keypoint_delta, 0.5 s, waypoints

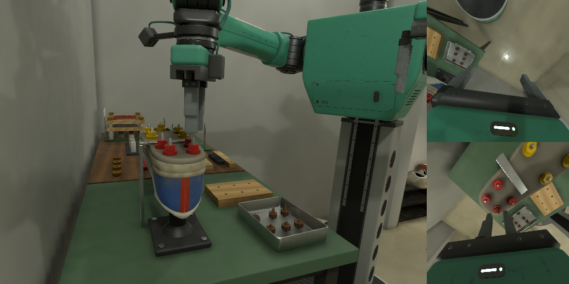R -30 68 444, 0 100 -1, 21 1 98, 25. L 348 -9 399, 1 100 0, 69 0 -72, 110. Camera 286, 1 21 98, 100 -4 0

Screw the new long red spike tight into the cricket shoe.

R539410573539499437463500561 L501500501499500498499500498
